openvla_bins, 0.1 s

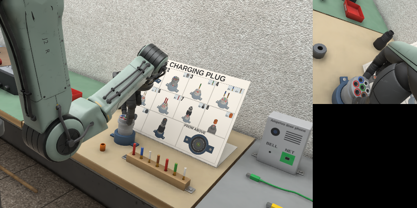R -101 40 999, -14 92 36, -33 -38 86, 27, tips 20 23 148, 19 86 150, 8 54 76, -14 51 68. Camera 504, 12 -93 -36

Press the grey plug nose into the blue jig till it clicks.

128 130 129 128 128 128 27 128 128 128 128 128 128 128 128 128 128 128 128
